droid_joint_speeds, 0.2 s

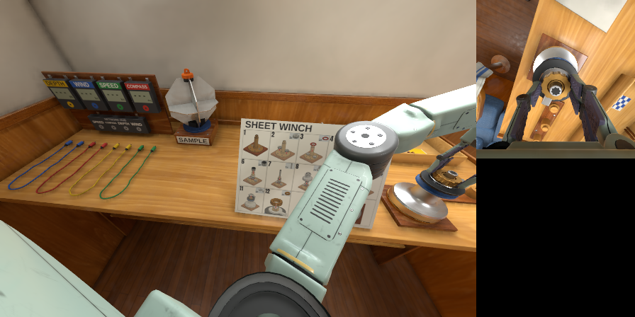R joints 8 107 77 52 84 110 163, 743 -369 1015, 0 0 -100, 72 69 0, 51. Torso joints 602. Base. Camera 232 35 1337, 67 31 -67, 42 -91 0

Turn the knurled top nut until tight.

[0.00, 0.00, 0.00, 0.00, 0.00, 0.00, 0.00, 0.46, 0.000, 0.000, 0.000, 0.00]
